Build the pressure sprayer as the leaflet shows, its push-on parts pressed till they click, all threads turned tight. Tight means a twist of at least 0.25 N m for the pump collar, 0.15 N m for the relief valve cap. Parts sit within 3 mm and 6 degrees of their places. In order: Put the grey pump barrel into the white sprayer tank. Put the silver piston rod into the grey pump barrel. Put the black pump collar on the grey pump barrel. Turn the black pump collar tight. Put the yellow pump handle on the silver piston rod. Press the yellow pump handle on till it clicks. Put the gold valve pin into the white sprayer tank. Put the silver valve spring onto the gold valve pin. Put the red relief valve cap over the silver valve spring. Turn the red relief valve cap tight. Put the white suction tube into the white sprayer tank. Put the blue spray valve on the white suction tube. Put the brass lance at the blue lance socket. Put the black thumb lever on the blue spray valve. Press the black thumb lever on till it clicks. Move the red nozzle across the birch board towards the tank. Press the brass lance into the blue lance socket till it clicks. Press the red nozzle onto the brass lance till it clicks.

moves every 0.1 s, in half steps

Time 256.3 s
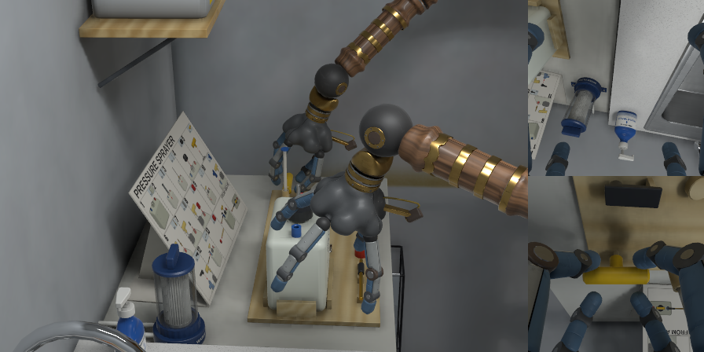C526 R509746747463593504428474436057t500463679i539500679m500539679r461500678e615616767 L520696570467593515566534433195t500610679i610500679m500390679r390500679e633645508

Rt500505500i496500500m500496500r504500500
Rt500505500i496500500m500496500r504500500
Rt500505500i496500500m500496500
Rt500505500i495500500m500496500r504500500
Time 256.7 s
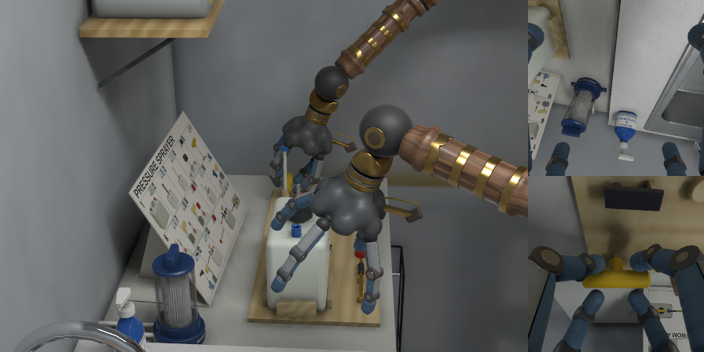C526 R509747747463593504428474436046t500469679i535500679m500535679r465500678e615617766 L520696570467593515566534433195t500610679i610500679m500390679r390500679e633645508

Rt500505500i495500500m500496500r504500500
Rt500505500i495500500m500496500
Rt500505500i495500500m500495500r504500500
Rt500505500i495500500m500495500r504500500
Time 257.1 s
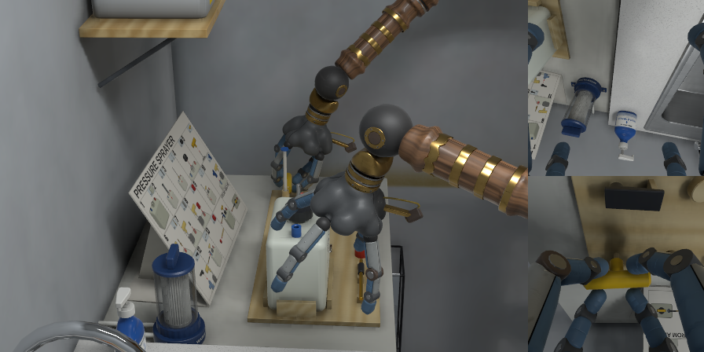C526 R509747747463593504428474436037t500475679i530500679m500531679r469500678e615617766 L520696570467593515566534433195t500610679i610500679m500390679r390500679e633645508

Rt500505500i495500500m500495500r504500500
Rt500499500i495500500m500495500r499499500
R503490500t500501500i499500500m500499500r501499500
R503480500t500505497i495500497m500495497r506499497
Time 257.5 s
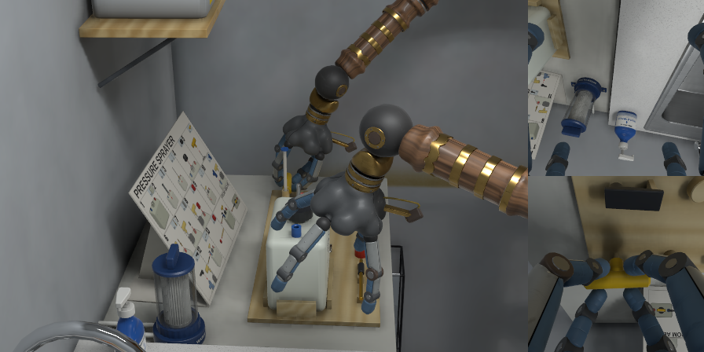C526 R509746747463593504428474436031t500476679i526500680m499527679r469500679e615616767 L520696570467593515566534433195t500610679i610500679m500390679r390500679e633645508

R503468500t500508497i493501496m501493496r509500496
R503456500
R504442502t500505498i496501498m501495498r506499498e501462521
R503428500t500503498r505498498e502450526
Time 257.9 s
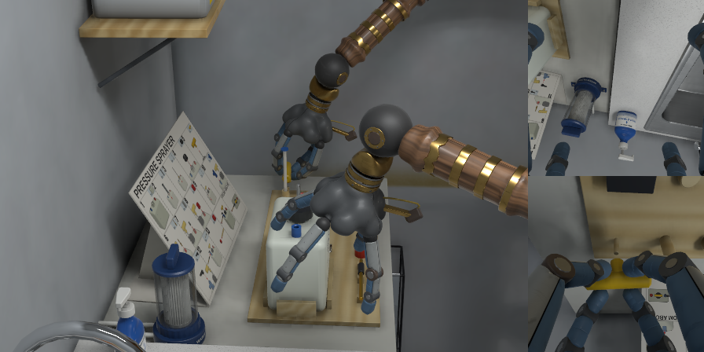C526 R509737747463593504428474436028t500479679i524500678m500526678r471501678e616610771 L520696570467593515566534433195t500610679i610500679m500390679r390500679e633645508

R503414500e506444530
R504402499t500504498r506498498e504436530
R503396494500500503500t500505498i495501498m500494497e505432528
R503396483503500506500m500493497r507498498e506436524
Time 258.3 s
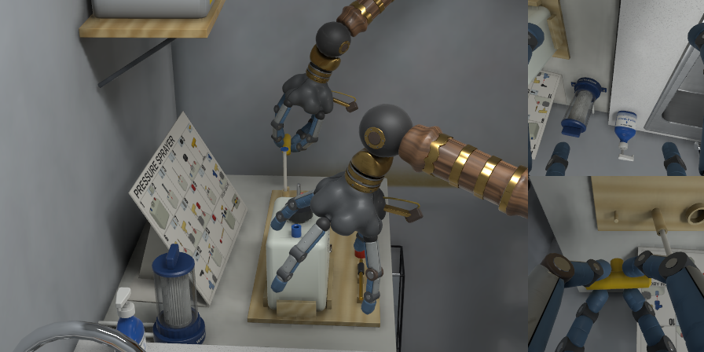C526 R509717747461592504428473436028t500478679i524499678m499526678r471501678e618596779 L520696570467593515566534433195t500610679i610500679m500390679r390500679e633645508

R505406462504500507500r507498497e504448516
R507416441504500510500e498460507
R508430421504500513500m501494497e493476498
R508440412502500514500e486486491
